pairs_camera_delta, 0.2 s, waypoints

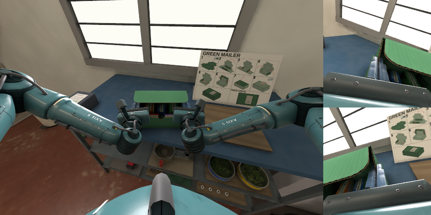R 106 -22 500, 6 -57 82, 100 9 -1, 2. L -110 -19 496, -7 -56 82, 99 -10 2, 2. Base. Head 0 40. Camera 1250, 0 -76 -64

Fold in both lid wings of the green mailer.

R: position x=+0 y=+3 z=+1 rotation rx=+0.1 ry=+0.3 rz=+0.2 grip=-2 | L: position x=-1 y=+1 z=+1 rotation rx=+0.5 ry=-0.4 rz=-0.4 grip=-2
